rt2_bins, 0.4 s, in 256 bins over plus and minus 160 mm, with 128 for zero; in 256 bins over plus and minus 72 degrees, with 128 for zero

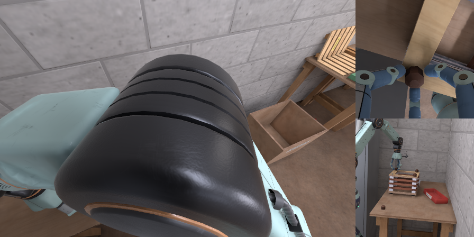R 192 487 185, 0 1 -100, -3 -100 -1, 33, tips 0 -25 146, 22 13 145, -21 12 145. Base. Head -13 53. Camera 47 194 681, 59 -13 -80, -22 -98 0

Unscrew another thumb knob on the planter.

0 128 128 126 128 128 131 211 128 130 129 128 128 129 129 127 130 128 128 128 128 128
